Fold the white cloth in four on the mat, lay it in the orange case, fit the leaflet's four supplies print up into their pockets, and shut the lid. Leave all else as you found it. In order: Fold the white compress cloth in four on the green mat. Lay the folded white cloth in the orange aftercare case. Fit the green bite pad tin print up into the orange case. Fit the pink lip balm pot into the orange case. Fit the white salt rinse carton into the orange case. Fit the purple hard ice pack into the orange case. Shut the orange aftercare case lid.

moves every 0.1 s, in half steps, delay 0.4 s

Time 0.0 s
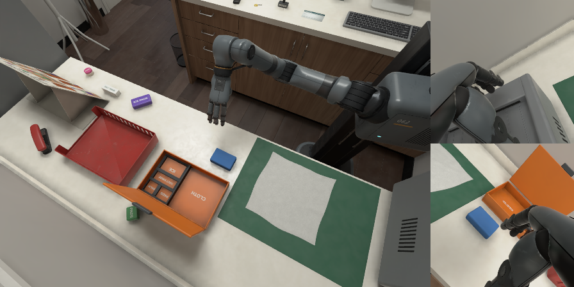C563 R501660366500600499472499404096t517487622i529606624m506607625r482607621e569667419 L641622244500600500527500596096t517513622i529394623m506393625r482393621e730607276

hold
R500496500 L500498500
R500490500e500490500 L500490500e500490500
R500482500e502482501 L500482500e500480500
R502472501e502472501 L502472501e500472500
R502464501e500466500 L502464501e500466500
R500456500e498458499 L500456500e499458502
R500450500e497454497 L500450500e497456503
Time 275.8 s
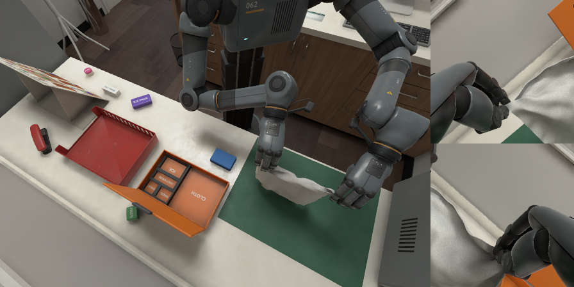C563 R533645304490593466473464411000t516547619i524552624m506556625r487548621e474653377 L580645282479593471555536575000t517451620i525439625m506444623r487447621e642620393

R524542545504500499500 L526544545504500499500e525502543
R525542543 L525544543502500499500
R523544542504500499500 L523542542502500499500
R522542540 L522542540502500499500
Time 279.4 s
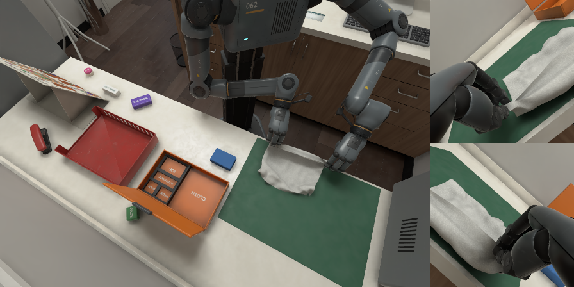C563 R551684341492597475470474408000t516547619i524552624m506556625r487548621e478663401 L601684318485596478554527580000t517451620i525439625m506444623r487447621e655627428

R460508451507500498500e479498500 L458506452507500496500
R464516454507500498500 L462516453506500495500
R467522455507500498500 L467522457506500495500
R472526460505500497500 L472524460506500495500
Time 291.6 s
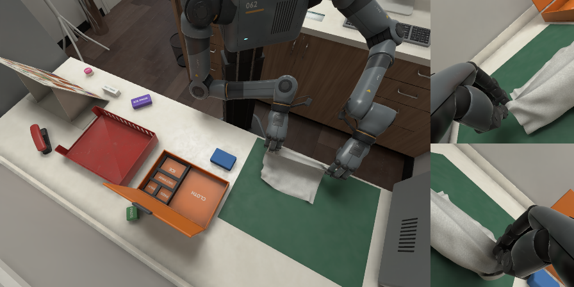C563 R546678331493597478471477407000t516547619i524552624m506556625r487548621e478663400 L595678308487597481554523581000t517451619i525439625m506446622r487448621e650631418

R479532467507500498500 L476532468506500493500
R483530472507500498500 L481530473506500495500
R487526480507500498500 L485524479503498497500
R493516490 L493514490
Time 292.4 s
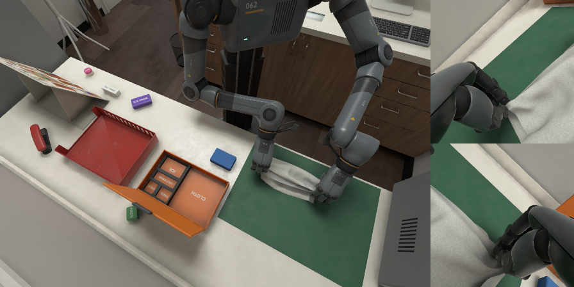C563 R535690315496599490470489405000t516547619i524552624m506556625r487548621e472661396 L584690292494599491555511583000t517451619i525439625m506446623r487448621e634634397

R499506496 L499504496
R497512491502500499500 L495512490502500499500
R494516486504500499500 L492516485
R493518481504500499500 L492518483503500497500
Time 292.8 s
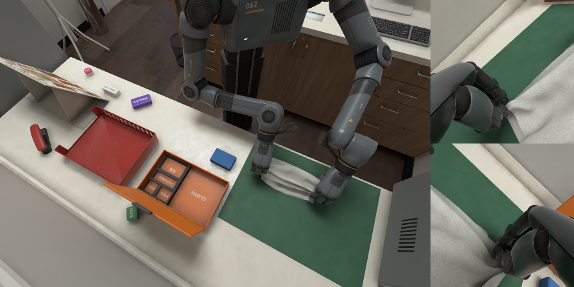C563 R534690315497599490470489405000t516547619i524552624m506556625r487548621e472661396 L584690292494599491555510583000t517451619i525439625m506446623r487448621e634634397

R494514484t504520490i499484492m500488494r500501500 L494514486t504480489i498522491m500506498r500499500
R495506488501500498500t503508497i499493496m500494497r500505501 L495506488502500499500t502493497i499514495m500501500r500496500
R497502491t501491503i500505500m500502499r499508500 L495500490t501511503i500502499m500494502r499491500
R497500491t501482504i501511500m500508499r499511500 L494498492t500520504i500497499m500490502
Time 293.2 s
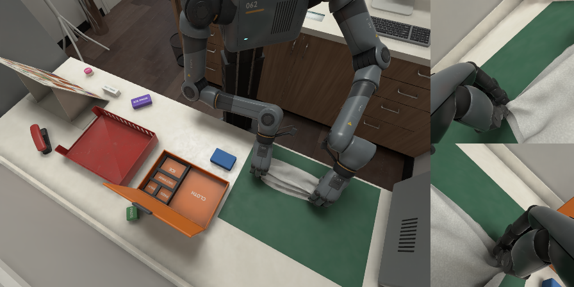C563 R534692313497600491470491405000t516547619i524552624m506556625r487548621e472661396 L583692290495600492555509583000t517450619i525439625m506446623r487448621e632634395

R497500491t500483505i501508501m500504499 L494500492i500499499m500492501r499494500
R497500491t500482503i501513501m500509500r499509500 L494500492t500518502i501492500m500491500r499492500
R498500493i501510501m500508500r499510500 L496500493t500510501i501493500m500493500r499492500
Rt500494500i501506500m500506500 Lt500505500
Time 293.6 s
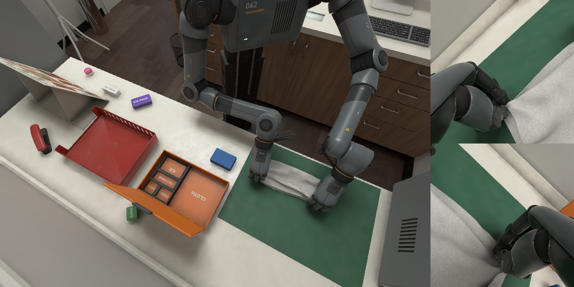C563 R533694310498600493470492405000t517545620i524555624m506558625r487554621e472661394 L582694287496600494555507583000t517455621i525440625m506443624r486442621e628633391

R500490500 L500490500
R500474500 L499474502
R504458507e501496490 L506458508
R509448519 L514450517498500501500
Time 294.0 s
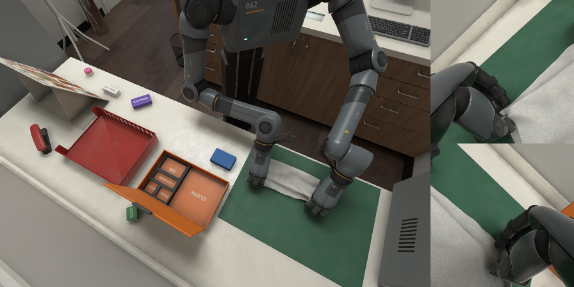C563 R532694308498600493470492405023t517527624i525567625m506566625r486564621e472660394 L581694285496600494555507583023t517474624i525434624m506434624r486434621e627633390

R518446532498500501500 L525448528
R524448545 L534450541497500503500
R523456549498500501500 L538454542
R521464542498500501500 L531466536499500502500
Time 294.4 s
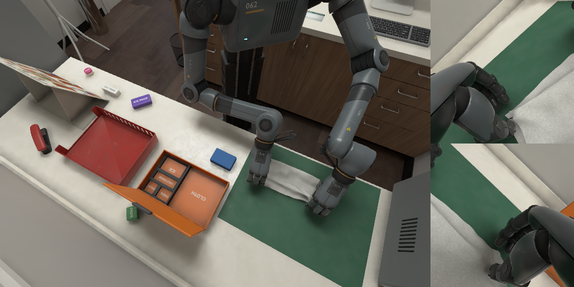C563 R533688309498600492470492405028t517525624i526569625m506569624r485569621e473660393 L581688286496600494555507583027t517475623i525432624m506431625r485431621e631632392

R514478525498500501500 L519476522499500502500
R506490508 L506490508
hold
R498500499
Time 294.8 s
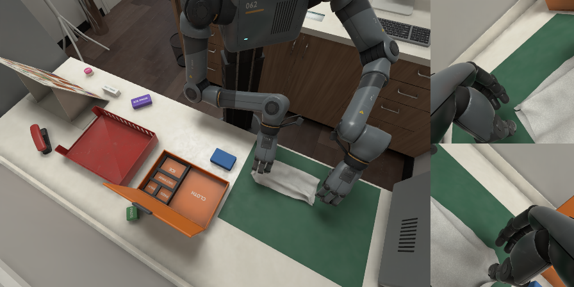C563 R537678317498600491470490405028t517525624i526569625m506569624r485569621e475661394 L587678293495599491555510583027t517475623i525432624m506431625r485431621e639630398

hold
R509500497502490501500t500498500i500502500m500503500r500503500 L507496510500496500500
R525500485504472501500 L521490529498486499500
R539500474506458502500t500496500i500504500m500504500r500505500e489488466 L533486549498476501500
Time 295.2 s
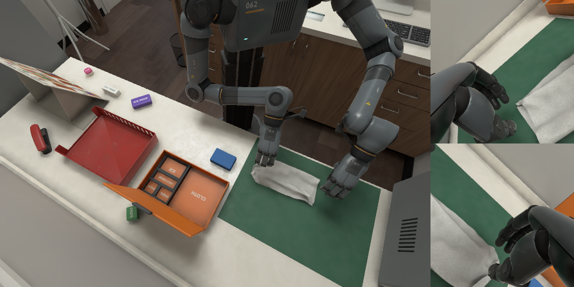C563 R539675320497599489470489405028t517525624i526569625m506569624r485569621e476661394 L590675296494599491555511583027t517475623i525432624m506431625r485431621e642629401

R546500470506448500500t500496500i500504500m500504500r500504500 L542484564498470501500
R551500467506442500500t500496500i500504500r500504500 L548482572498466501500
R551500467506442500500t500495500i500504500m500504500r500504500 L547482574498464501500
R551502467504442501500i500503500m500503500 L547484574498462501500
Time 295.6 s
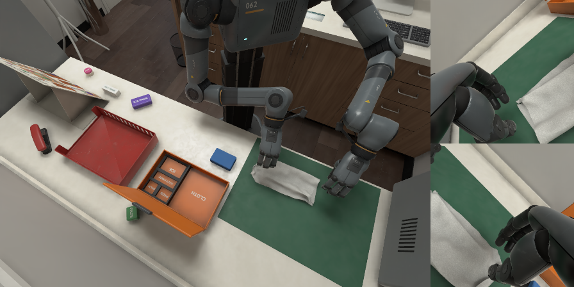C563 R542675318498600491483491402031t517523624i526570625m506571624r485571621e475660390 L592674300495599490549512586027t517475623i525432624m506431625r485431621e646631408

R551502467504442501500t500496500i500504500m500504500r500503500 L549488575498462501500
R551504467504440499500t500497500i500503500m500503500r500503500 L549490575498464501500
R551504467502440499500t500497500i500503500m500503500 L549490575498464501500e507494583
R551504467501442498500r500502500 L545492567500466500500e503492574
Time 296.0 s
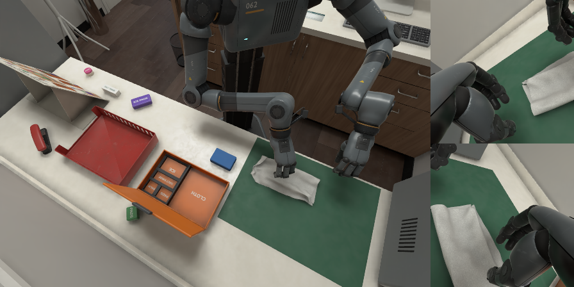C563 R552676312499600496519496402039t517519624i526575625m506575624r485576621e475657383 L601670313496599486529514595027t517475623i525432624m506431625r485431621e650632423

R551504467500442500500 L536496554500472500500e499494560
R549506469500444500500 L523498536500482500500
R544506471501452498500 L510502515
R531504480499466498500 L504502501501498498500
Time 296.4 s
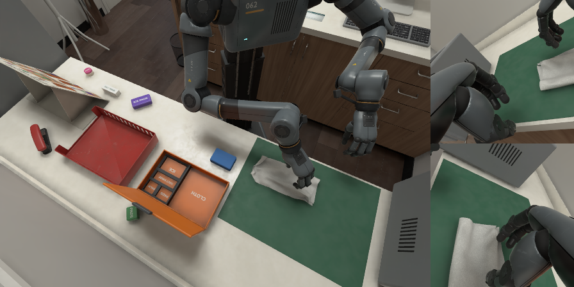C563 R563676305499600499559500419047t517515624i526579625m506579625r485579621e476650373 L612667329499598483502517598027t517475623i525432624m506431625r485431621e653633442

R515502492499484498500
hold
hold
R500498500500500500500
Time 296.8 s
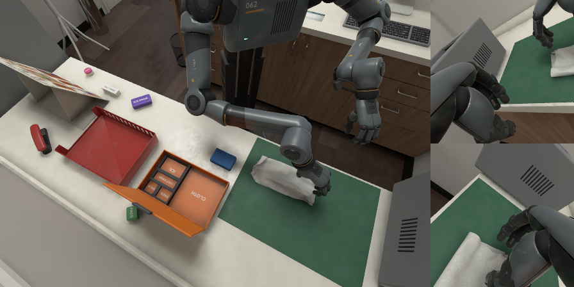C563 R573677298499600500586501449049t517514624i527579625m506580625r484580621e482642362 L617667338501598482488518598027t517475623i525432624m506431625r485431621e652632451

hold
R504512495t500503500i500499500r500498500 L500500500
R510532488t501508499i500496500m500498500
R517548484499502502500t500502500i500499500m500499500r500498500
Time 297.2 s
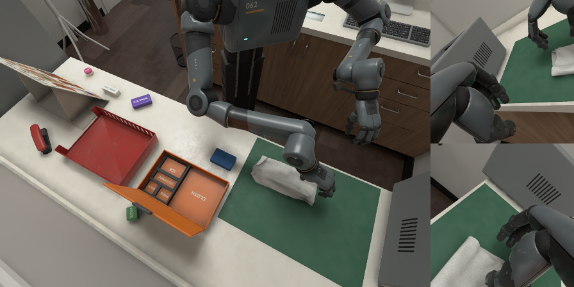C563 R575677297500600499589500455049t517514624i527579625m506580625r484580621e483640361 L617667338502598482488518598027t517475623i525432624m506431625r485431621e652632451

R520554481t500507499i500496500m500497500
R518552482500502500500t500497500i500501500
R512546489i500501500m500499500
R506536495i500501500
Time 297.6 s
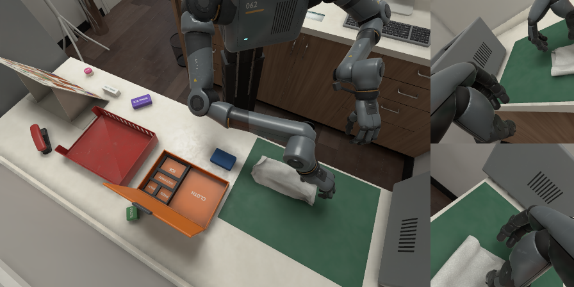C563 R576680295500600500589500455046t517516624i526578625m506580625r485579621e485640361 L617667338502598482488518598027t517475623i525432624m506431625r485431621e652632451

R501528498
R500518500
R499510502
hold
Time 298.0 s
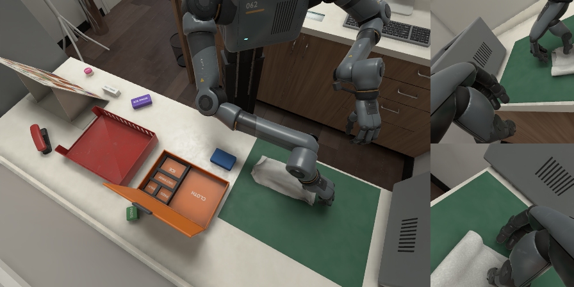C563 R580692292499600500589501454043t517518623i526577625m506577625r485578621e491640361 L617667338502598482488518598027t517475623i525432624m506431625r485431621e652632451

hold
R496510501t500502500i500497500m500497500r500497500
R493508502t501506500m500498500r501494500
R493508504t500502500i500498500r500498500
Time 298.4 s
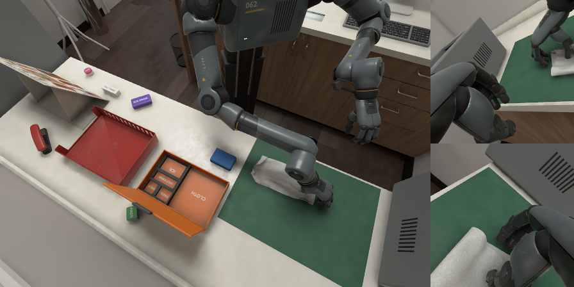C563 R580694292499600500589500454044t516516623i526577625m506577625r485578621e493640361 L617667338502598482488518598027t517475623i525432624m506431625r485431621e652632451

R493508502t500504500i500495500m500495500r500495500
R493508502t500503500
R493508504t500503501i500495500m500495500r500495500 L501500498
R491508503t500503501i500496500m500495500r500496500
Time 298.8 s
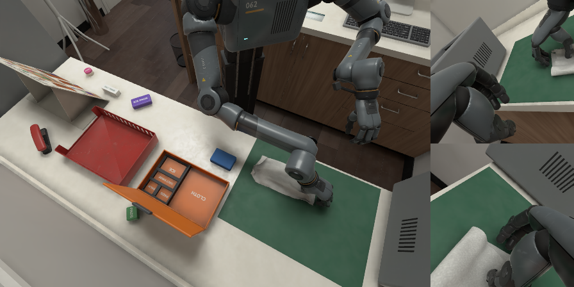C563 R579695292499600500589501454040t517519623i526575625m506575625r485574621e492640361 L617667338502598482488518598027t517475623i525432624m506431625r485431621e652632451

R491508502t501503501i500495500m500495500r500495500
R491508502t501504500m500495500
R491510502t500504500i500495500m500495500r500495500
R493508504t500504500i500496500m500496500
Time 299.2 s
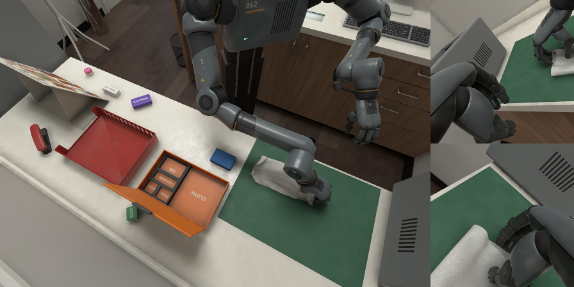C563 R579695293499600500589501454032t516522623i526571625m506571625r485571621e491641362 L617667338502598482488518598027t517475623i525432624m506431625r485431621e652632451

R493508504i500495500m500495500r500495500
R493508502t500503500
R493508502t500503500i500495500m500495500r500495500
R493508502t500503501
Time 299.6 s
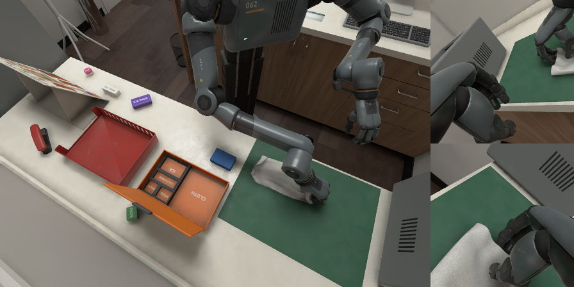C563 R577694293499600500589500454022t517527623i525566625m506565625r486566621e490641362 L617667338502598482488518598027t517475623i525432624m506431625r485431621e652632451

R491508503t500503501i499494500m500495500r500495500
R491508503t500503501i499494500m500494500r500495500
Rt500504500i499494500r500495500
R494508500t500504500i499494499m500494499r500495500
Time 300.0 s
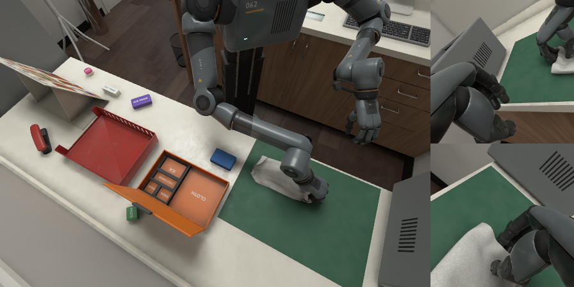C563 R576695294499600500589500454012t516532623i525561625m506560625r486561621e488642362 L617667338502598482488518598027t517475623i525432624m506431625r485431621e652632451

Rt500505500i499493499m500493499r500495500
Rt500505500m500493499r500495500
Rt501507498m500496498r500495500
R496510501t503523491i499484494m500491495
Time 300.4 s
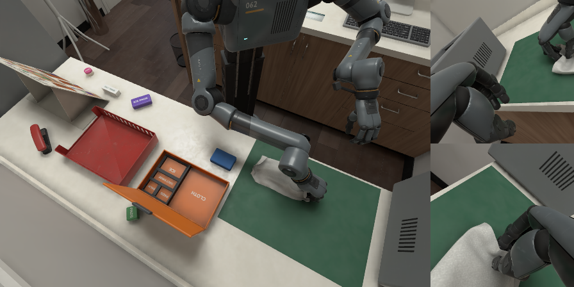C563 R575694294499600499589500454002t516537624i524554625m506555625r487555621e487642363 L617667338502598482488518598027t517475623i525432624m506431625r485431621e652632451

Rt505535482i498477489m500487492
Rt506539479i498474487m500485492
R495504503
R491490503499500498500m500486493
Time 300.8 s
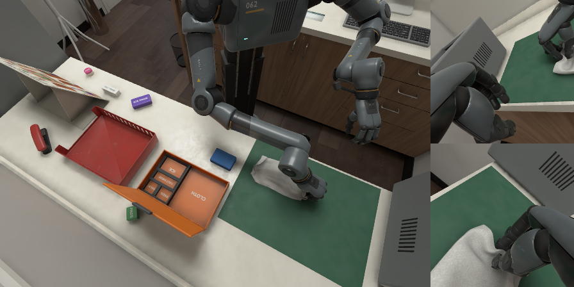C563 R575694294500600499589500454000t517537625i524553626m506553627r487549621e487642363 L617667338502598482488518598027t517475623i525432624m506431625r485431621e652632451

R488474507498500493500
R483462509497500491500
R480456513497500491500
R473456515495500490500
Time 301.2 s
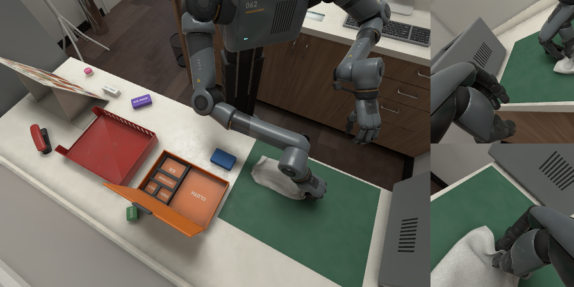C563 R575694294499600499589500454000t517539624i524553626m506552625r487547621e487643363 L617667338502598482488518598027t517475623i525432624m506431625r485431621e652632451

R468458516493500488500
R468464518495500488500
R473472513497500491500
R486486506
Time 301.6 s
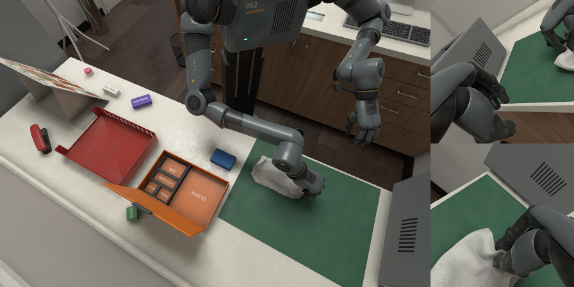C563 R572687296505600497589494454000t516539624i524552626m506552625r487547621e480644365 L617667338502598482488518598027t517475623i525432624m506431625r485431621e652632451

R497496503
hold
hold
hold
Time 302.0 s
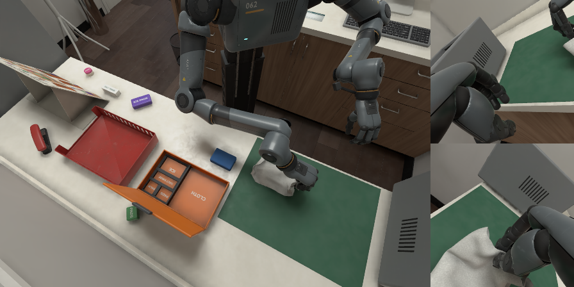C563 R566679299513599492588485455000t516539624i524552626m506551625r487547621e470647370 L617667338502598482488518598027t517475623i525432624m506431625r485431621e652632451

R490482505499500498500
R480464513
R470460518497502495500
R462464522496502493500
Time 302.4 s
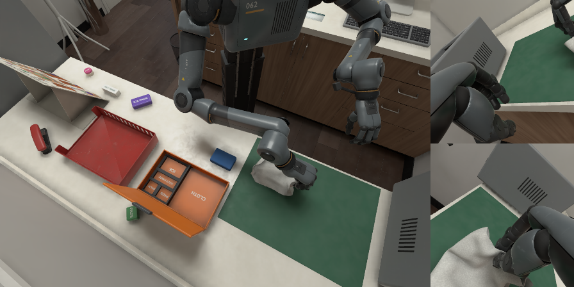C563 R566679300514599493588484455000t516539624i524552626m506551625r487547621e470647370 L617667338502598482488518598027t517475623i525432624m506431625r485431621e652632451

R455478526497500491500
R452494530497500491500
R450508529497500491500
R452514528496500493500
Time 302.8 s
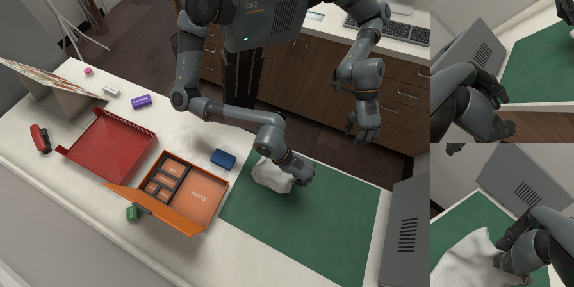C563 R562673302516598491587482455000t516539624i524552626m506551625r487547621e465647372 L617667338502598482488518598027t517475623i525432624m506431625r485431621e652632451

R455522524496500493500
R458526523497500491500
R461530520497500491500
R466526517496500493500
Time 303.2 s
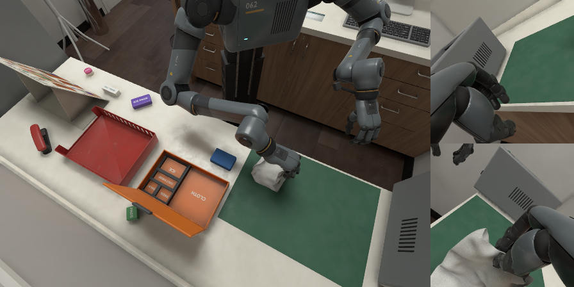C563 R552671308523597488586474455000t516539624i524552625m506551625r487547621e454648381 L617667338502598482488518598027t517475623i525432624m506431625r485431621e652632451

R480516511
hold
hold
hold
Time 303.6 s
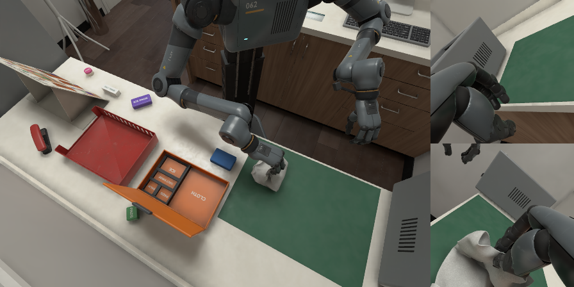C563 R543676313529595484584467456000t516539624i524552625m506551625r487547621e445649391 L617667338502598482488518598027t517475623i525432624m506431625r485431621e652632451

hold
hold
R498502501
R490512505497500495500
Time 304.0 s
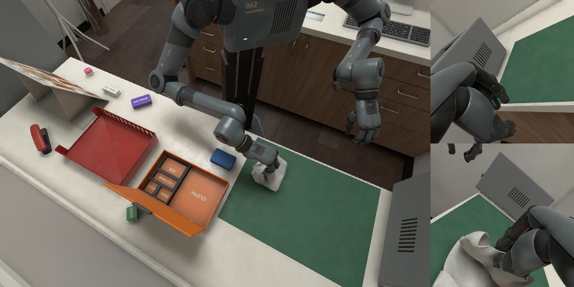C563 R541678314530594484583466457000t516539624i524552625m506551625r487547621e443648394 L617667338502598482488518598027t517475623i525432624m506431625r485431621e652632451

R482522511495500490500
R477528514493500488500
R477530514493500488500
R483534509495500488500
